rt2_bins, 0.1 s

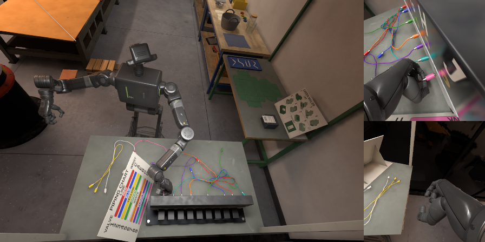R 372 -371 1163, 6 35 -93, 99 -17 0, 14, tips 18 26 106, 17 68 108, 6 44 74, -10 40 66, -22 40 59. L 623 305 890, 38 -16 -91, 18 -95 25, 0, tips 18 -37 105, 19 -54 108, 6 -44 65, -10 -41 58, -22 -41 52. Base. Camera 846 277 2057, -58 5 -81, -12 98 15

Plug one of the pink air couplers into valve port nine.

0 128 128 128 128 128 128 216 128 128 128 128 128 128 128 128 128 128 128 128 128 128 128 129 129 128 128 128 128 255 128 128 128 128 128 128 128 128 128 128 127 127 128 128 128 128 128 128
